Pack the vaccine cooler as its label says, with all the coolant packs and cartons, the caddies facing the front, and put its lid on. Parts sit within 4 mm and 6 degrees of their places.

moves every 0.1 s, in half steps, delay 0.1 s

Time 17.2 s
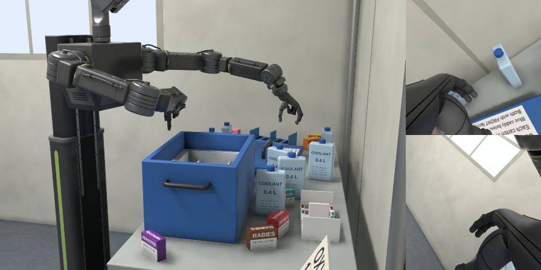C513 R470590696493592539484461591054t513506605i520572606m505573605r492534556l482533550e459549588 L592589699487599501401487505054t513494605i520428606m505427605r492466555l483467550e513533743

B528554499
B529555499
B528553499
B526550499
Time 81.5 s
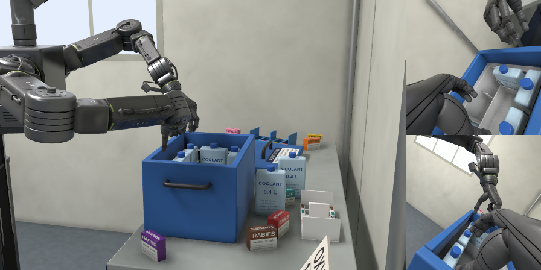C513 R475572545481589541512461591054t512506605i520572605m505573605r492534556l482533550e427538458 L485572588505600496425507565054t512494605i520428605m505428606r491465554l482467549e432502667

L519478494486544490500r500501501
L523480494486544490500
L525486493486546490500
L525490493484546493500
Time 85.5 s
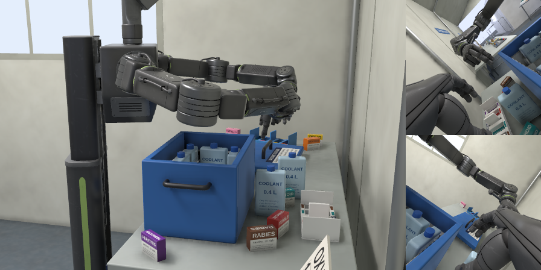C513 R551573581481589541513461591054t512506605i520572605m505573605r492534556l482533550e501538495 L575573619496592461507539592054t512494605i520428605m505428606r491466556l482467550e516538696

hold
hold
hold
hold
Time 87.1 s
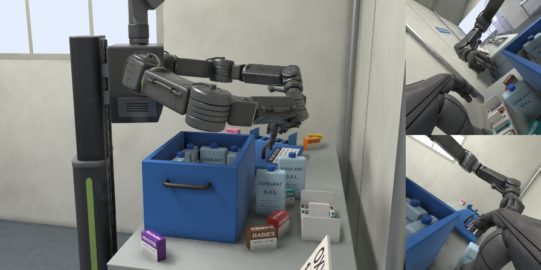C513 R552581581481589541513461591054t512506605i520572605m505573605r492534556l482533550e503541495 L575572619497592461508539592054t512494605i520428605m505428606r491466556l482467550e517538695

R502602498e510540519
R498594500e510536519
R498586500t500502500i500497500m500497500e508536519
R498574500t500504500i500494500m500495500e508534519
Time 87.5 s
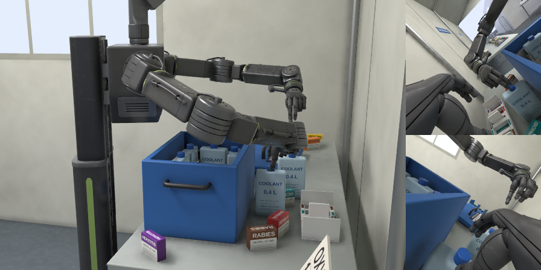C513 R553601580481589541513461591053t512506605i520572605m505572605r492534556l482533550e505550499 L575572619497592461508539592054t512494605i520428605m505428606r491466556l482467550e517538695

R498562500t500504500e505526515
R496538501t500504500m500496500
Rt500501500i500499500m500499500
Rt500507499i500496500m500496499r500500499
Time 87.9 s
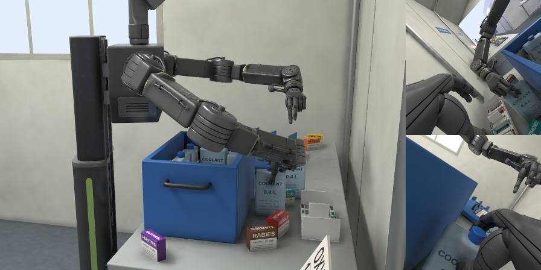C513 R553609580481589541512461591044t513510605i520567605m505567605r492534555l482533550e505553501 L575572619497592461508539592054t512494605i520428605m505428606r491466556l482467550e517538695

R498502500t501515498i499492499m500493498r500500498l500500498
Rt502523495i499488498m500488497r500500498
Rt502524494i499488498m500488497r500500498
Rt502525493i499486497m500488497r500500498l501500498
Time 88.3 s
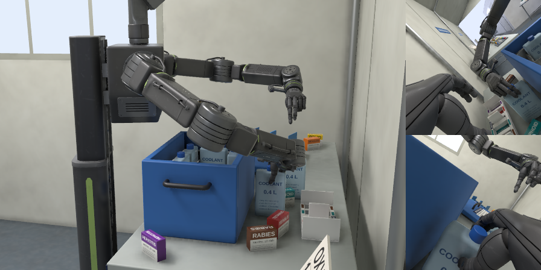C513 R553610580482590541512461591032t513517604i520562605m505561604r492534552l482533548e505553501 L575572619497592461508539592054t512494605i520428605m505428606r491466556l482467550e518538695

Ri499485497r500500498
Rt501525493r500500498l501500498
Rr500500498l500500498
Rr500500498
hold
Rr500500498l500501498
R498494502 L498502500
R498474502500504500500 L500522500
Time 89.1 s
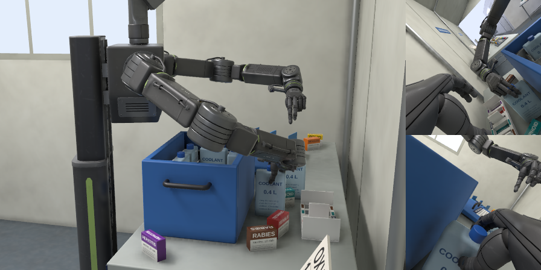C513 R553609580481590541513461591032t513517604i520562605m505561604r492534549l482534544e505553501 L575572619497592461508539592054t512494605i520428605m505428606r491466556l482467550e518538695

R498446502500510500500 L504548499
R498412502500522500500t503526492i498487497r500501499l500501499 L506576499
R496390501500534500500 L504596497
R496374501500542500500 L502604498e502550467
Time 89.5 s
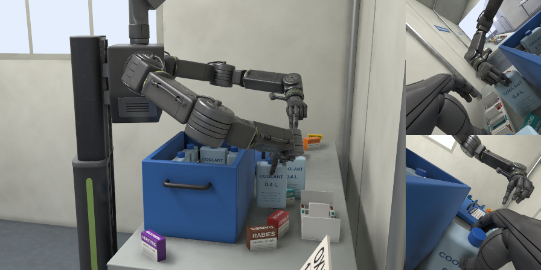C513 R554598580486590542523462590030t511517604i520560605m505560604r492535547l482535543e502547496 L576583619496592461508539592054t512494605i520428605m505428606r491466556l482467550e518544692

R498370500498544500500 L500602500
R500368502498546500500i499488497r499501500e470430471 L498594500
R503370506498546502500e476432478 L496586503t500497500i500503500m500503500
R505372507500546502500e478436482 L496574503t500495500i500505500m500505500
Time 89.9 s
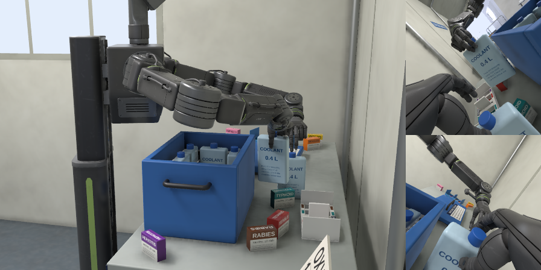C513 R554576580498591542547464581030t512517604i520560605m505560604r491535547l482535543e495535489 L577601618496592461508540592053t512494605i520428605m505428606r491466556l482467550e518553687

R509372506500546502500e486444490 L496560503i500505500m500505500
R512374508500546502500e493450495 L496536501t500495500i500505500m500505500
R516374507500546502500 L496516501t500496500i500505500m500505500
R520376510500546502500 Lt500496500i500505500m500506500
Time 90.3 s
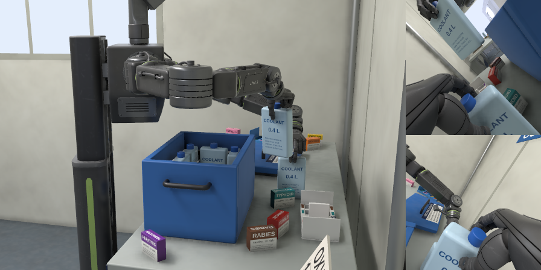C513 R557557581507591541565465568030t512517604i520560605m505560604r491535547l482535543e493527488 L577609618496592461508539592042t512489605i520434605m505433606r491466556l482467550e517556684

R527376511498548502500 Lt500496500i500505500m500506500
R533380514498548502500 Lt500496500i500505500m500506500
R544384516498548500500t505526492 L498498502t500501500i500505500m500501500
R557394522500546500500e561440552 Lt501491498i499504499m500505498r500500499
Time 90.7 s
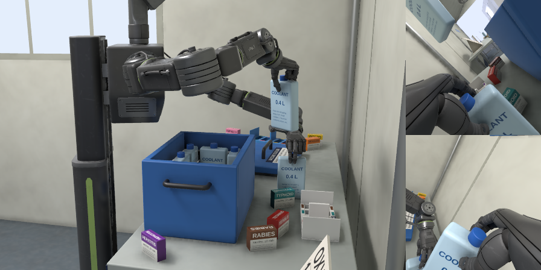C513 R562536583516592537582466547030t512517604i520560605m505560604r491535547l482535543e497520491 L576609618496592461508539592035t512486605i520439606m505439606r491466556l482467550e517556684

R570404526500546500500e567438565 Lt502480495i499508498m499509496r500500497l500500498
R587430530500546502500e571444574 Lt502471492i498511497m499513495l501500498
R595462531498548502500e572456582 Li499512497
R589514528498548502500e565480573 Li499513496m500514495r500500498l501499498
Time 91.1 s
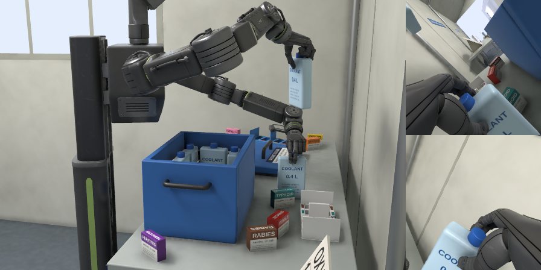C513 R576521587525592531592467523030t514517604i520560605m505559604r491535547l482535543e508510501 L577609619497592461508539592031t513484604i520440605m505440605r491466553l482467548e517556684

R571558523498546500500e557502565 Lr500500498
R546594518500546500500e548522550 Li499513497r500500498l500500498
R527608511500544502500e540528541 Lt502473492m499513496r500500498l500500498
R509598506500538502500e531520535
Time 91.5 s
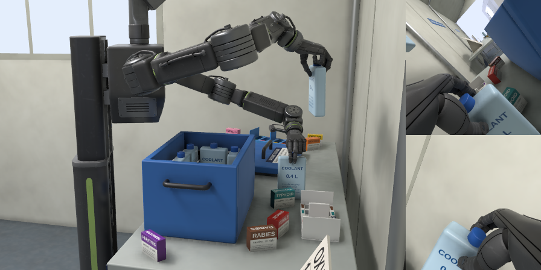C513 R588531590531592522595469497030t514517604i520560605m505559604r491535547l482535543e518508512 L577609619497592461508539592031t513484604i520440605m506440605r492466551l482466546e517556684

R501578504500528502500e522506530 Lr500500498l500500498
R496544503500518500500e512498518
R496518501e506496511
Rt502526492 Lr500499499l500499499
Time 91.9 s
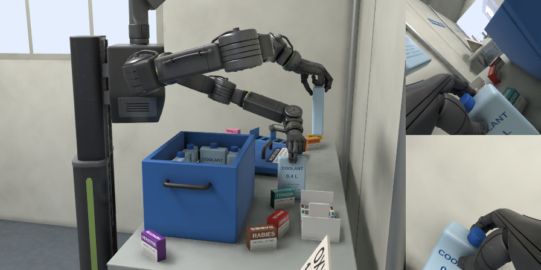C513 R589544591534592517593469481030t514517604i520560605m505559604r491535547l482535543e522510517 L577609619497592461508539592031t513484604i520440605m505440605r492467549l482466544e517556684

hold
hold
hold
Lr500499499l500499499
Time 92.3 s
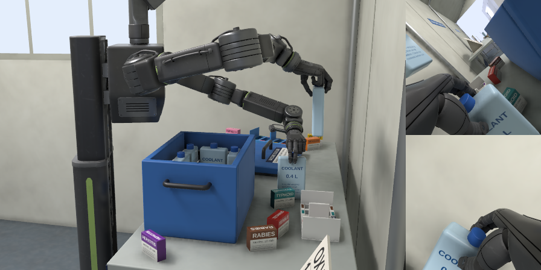C513 R589544591534593517593469481030t513517604i520560605m505559604r491535547l482535543e522510517 L577609619497592461508539592031t513484604i520440605m505440605r492466548l482465543e517556684

L496484501
L496460501502496500500
L496424501504486499500
L494392503504474499500e493440571
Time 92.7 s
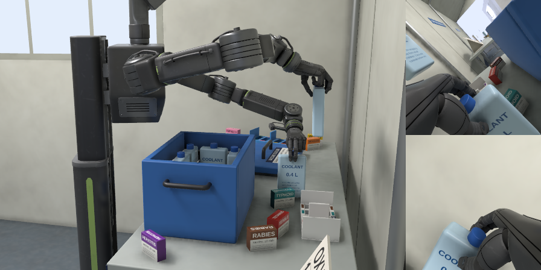C513 R590545591534593517593470481030t513517604i520560605m505559604r491535547l482535543e522510517 L577604619498593462505538592031t513484605i520441605m505441605r492465547l481465543e517554688

L493368503504464499500e488422579
L491358506506460499500e487406574
R496496501 L491358508506458501500e485398562
L492360512507458503500e483390550
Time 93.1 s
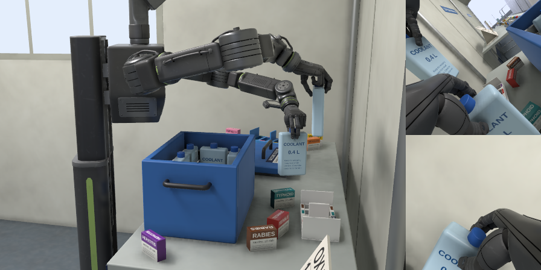C513 R589544591534593517593469481030t513517604i520560605m505559604r491535547l482535543e522510517 L577581620506594467484534593031t513484605i520441605m505441605r492465547l481465542e514538701

L491360516505458503500e481384538
L490360522505458503500t501472491m500512496r500499499e472380534
L487364531505458503500e466380527
L487368541507456503500e457384522
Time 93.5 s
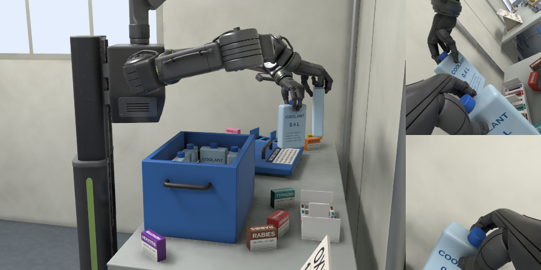C513 R589545591534593517593470481030t513517604i520560605m505559604r491535547l482535543e522510517 L576558623513595472460531587031t512484605i520441605m505441605r492464547l481464542e509517708

L485386560507458505500e448398526
L481412581507458505500
L481456581505462505500
L484502558503468504500
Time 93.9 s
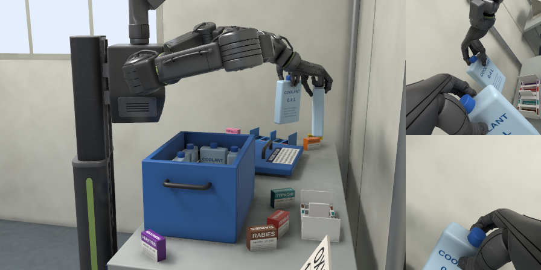C513 R589545591534593517593470481030t513517604i520560605m505559604r491535547l482535543e522510517 L573542636516597480439526575031t511484604i520441605m505441605r492464547l481464542e499502714

L491526530503480504500
L496524509502490502500
L496510501
hold
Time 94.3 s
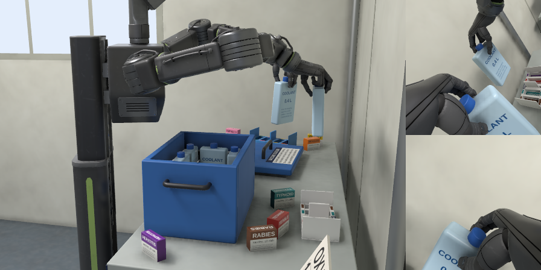C513 R589545591534593517593470481030t513517604i520560605m505559604r491535547l482535543e522510517 L573546640517597482432525569030t511484604i520441605m505441605r492464547l481464542e496501716

hold
Lt504472491
hold
hold
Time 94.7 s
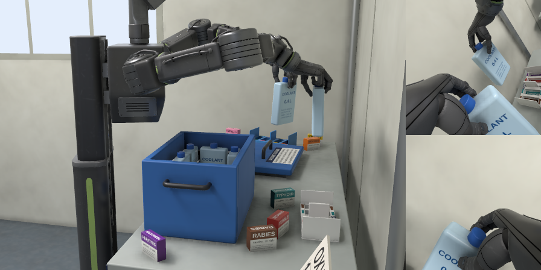C513 R589544591534593517593469481030t513517604i520560605m505559604r491535547l482535543e522510517 L572546640517597482432525569030t512484604i520441605m505441605r492464547l481464542e496500716

L497498496
hold
hold
hold
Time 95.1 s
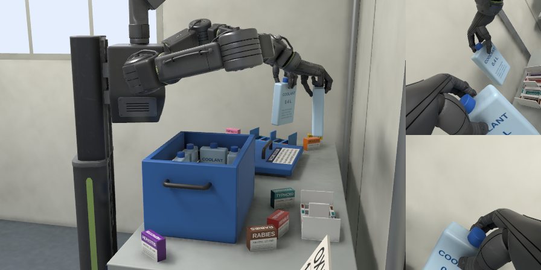C513 R589545591534593517593470481030t513517604i520560605m505559604r491535547l482535543e522510517 L573547639517597482432525569030t512484604i520441605m505441605r492464547l481464542e497500715

B499500500
B491503500
B476508500
B463512500
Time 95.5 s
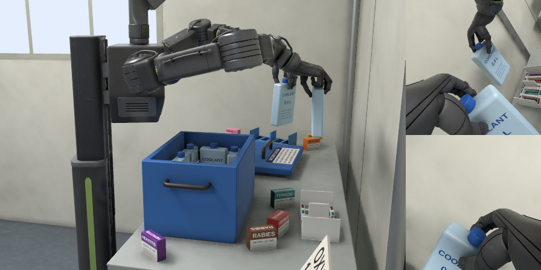C513 R587546591533593517594470481030t513517604i520560605m505559604r491535547l482535543e518510518 L570548640516597482432524569030t512484604i520441605m505441605r492464547l481464542e492500717

B458513501
B463511501
B476507500
B490502500
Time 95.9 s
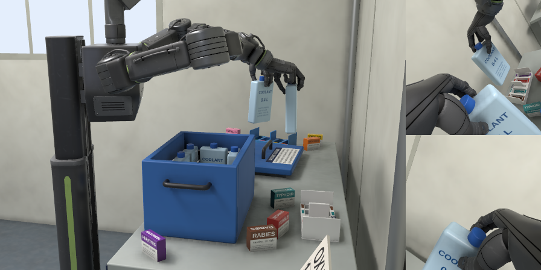C513 R568543596535592517593468481030t513517604i520560605m505559604r491535547l482535543e504509521 L551545644518597482432525569030t513484604i520441605m505441605r492464547l481464542e478500720

B492495500
B484488500
B472481500
B461476501
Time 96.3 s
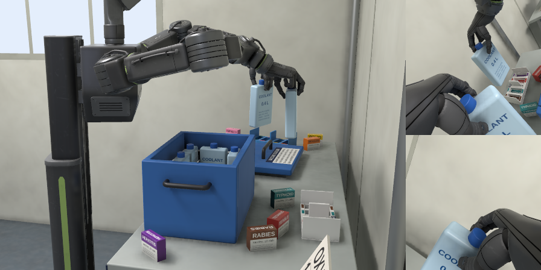C513 R565546591533593517594470481030t513517604i520560605m505559604r491535547l482535543e496510517 L549548639516597482432524569030t512484604i520441605m505441605r492464547l481464542e470500715

B453472501
B448469501
B445467501
B445466501
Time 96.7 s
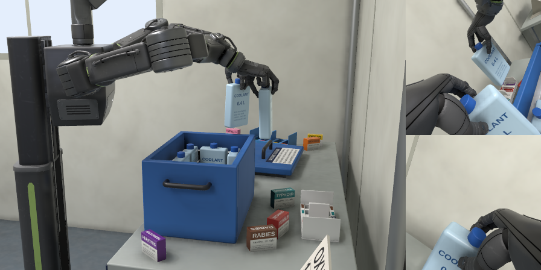C513 R545544578534592517593469481030t513517604i520560605m505559604r491535547l482535543e481509506 L528546626517597482432525569030t512484604i520441605m505441605r492464547l481464542e455500704

B446467500
B449469500
B454472501
B462476501
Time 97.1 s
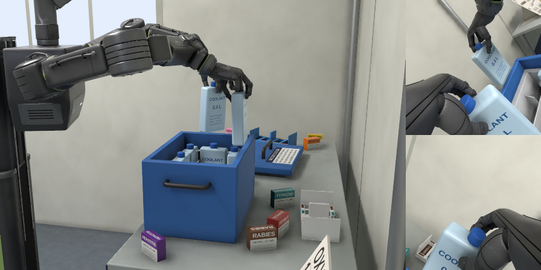C513 R524544562534592517593469481030t513517604i520560605m505559604r491535547l482535543e460510490 L507546610517597482432525569030t513484604i520441605m505441605r492464547l481464542e433500688

B471482500
B480488500
Rt501526492i499489497 B491494500
hold
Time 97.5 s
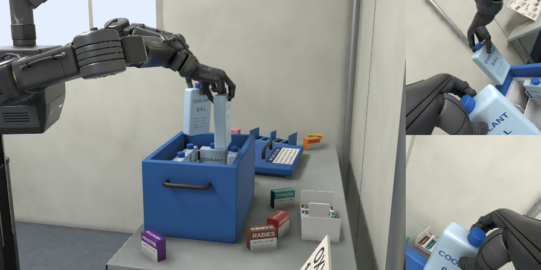C513 R513545554534593517593469482030t512517604i520560605m505559604r491535547l482535543e447510481 L496547602517597482432524569030t513484604i520441605m505441605r492464547l481464542e420501678

hold
L496496503
hold
Rt504526492
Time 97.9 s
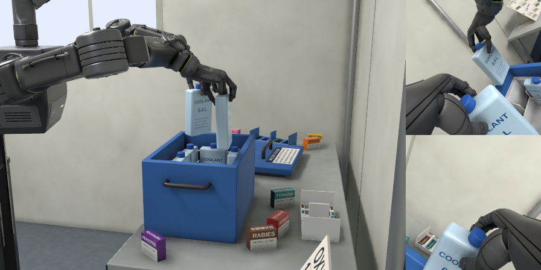C513 R514545555533593517593470482030t511517604i520560605m505559604r491535547l482535543e447510481 L497547603517597482431525569030t513484604i520441605m505441605r492464547l481464542e420501678

hold
hold
hold
hold
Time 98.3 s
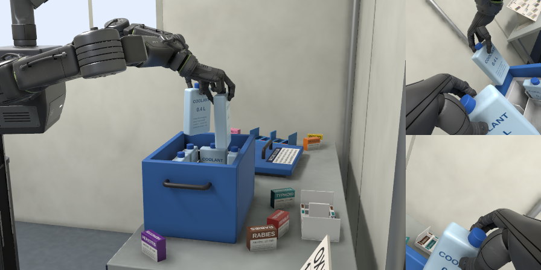C513 R514545554534593517593469482030t512517604i520560605m505559604r491535547l482535543e447510480 L496547603517597482432525569030t513484604i520441605m505441605r492464547l481464542e420500678

hold
hold
R491508504500502502500e503494507
R489524506501504504500e505488513
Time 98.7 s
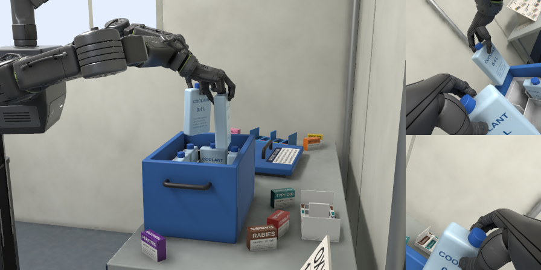C513 R514545554534593517593470481030t512517604i520560605m505559604r491535547l482535543e447510480 L496547603517597482432525569030t513484604i520441605m505441605r492464547l481464542e420500678

R487542508503506506500t505526492e508488521
R489552506503508506500e508490519
R491566504e511508516
R494578499e515528514
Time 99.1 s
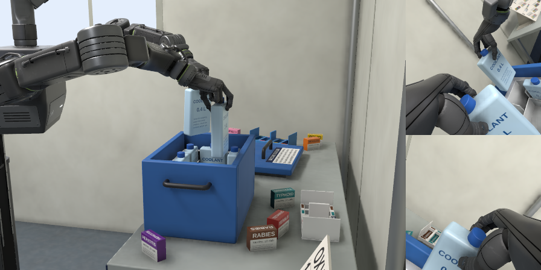C513 R512554556531593517594473477030t513517604i520560605m505559604r491535547l482535543e448508483 L496547603517597482432525569030t513484604i520441605m505441605r492464547l481464542e420500678

R496584499e516540511
R500582498e514540508
R503574493e511538506
R506564489e509536504
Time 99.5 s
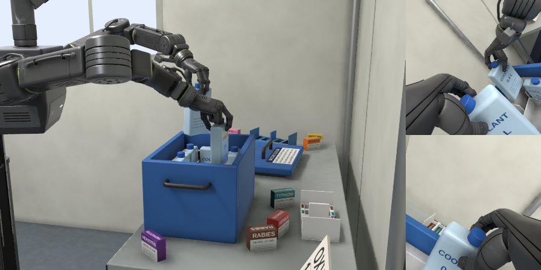C513 R512569556531594517594473477030t513517604i520560605m505559604r491535547l482535543e450515485 L497547603517597482432525569030t513484604i520441605m505441605r492464547l481464542e420501678

R502562491e509538506
R499568496e510538508
R494578499499500496500e513550516
R490586500499500494500e510562512
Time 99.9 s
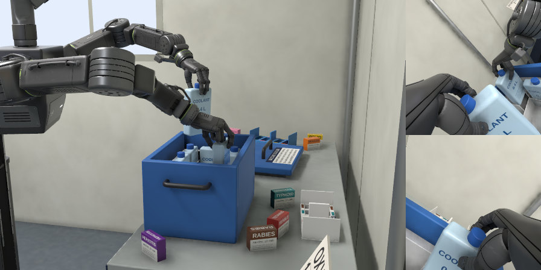C513 R513580555531594517594473477030t513517604i520560605m505559604r491535547l482535543e451520485 L496547603517597482432525569030t513484604i520441605m505441605r492464547l481464542e420500678

R490586502
R492580500
R496560499500500498500
R496540499
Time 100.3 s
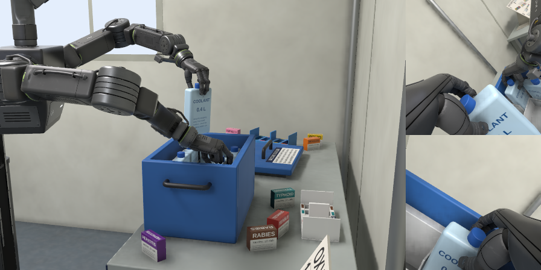C513 R513597555533593517593471477030t513517604i520560605m505559604r491535547l482535543e453532487 L497547603517597482432525569030t513484604i520441605m505441605r492464547l481464542e420500678

R496520499
hold
hold
Rt503524492i499488497m499489496
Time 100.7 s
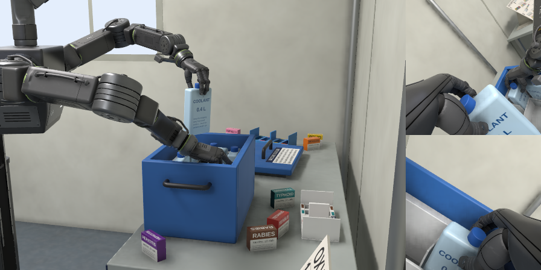C513 R513600555534593516593470477030t513518604i520560605m505560604r491535547l482535543e453534488 L497547603517597482432525569030t513484604i520441605m505441605r492464547l481464542e420500678

hold
R496498501t502519495i499491498m499491497 L498492498500498500500
R496496501t501506499i500497499m500497499 L504480489500490498500
Rt500499500i500501500m501500500 L516468479500482498500
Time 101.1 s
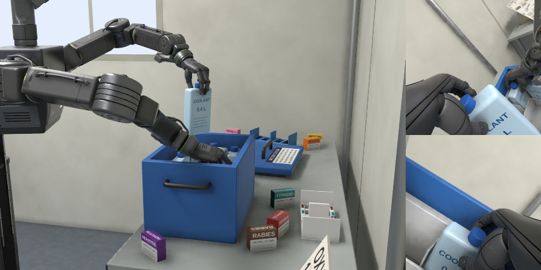C513 R513600555534593516593470477030t513518604i520561605m505560604r491535547l482535543e453534488 L497546603517597482431525568030t513484604i520441605m505441605r492464547l481464542e420500678

R496494501t500499500i500501500m501501500 L535464457500470498500
R498490498t500498500i500501500m500502500 L552472439499462496500
R498472498t500498500i500502500m500502500 L566482427499456496500e553458401
R498450498t500496500i500503500m500503500e499468494 L569492424499454494500e560480395
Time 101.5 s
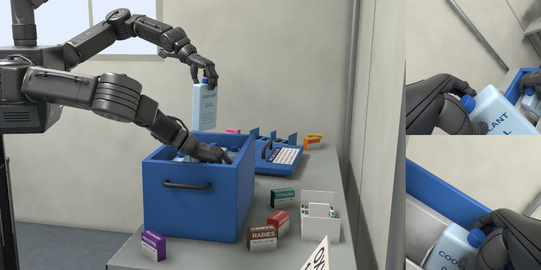C513 R513598555534593516593470477035t512515604i520563605m505563605r491535547l482535543e453533488 L506542594522597486419526552030t513484604i520441605m505441605r492464547l481464542e426490665

R498420498e496450489 L569504424499454494500e561496393
R498398498500496500500t500496500i500503500m500503500r500500501l500500501e491440483 L564514429499454494500e557506392
R496390499498484502500t500493500i500507500m500508500l500499503e482438471 L549524444499462494500e546512410
R495396497497470505500t500488500i500512500m500513500r500499505l501498505e474440460 L529530462499470494500e535518435
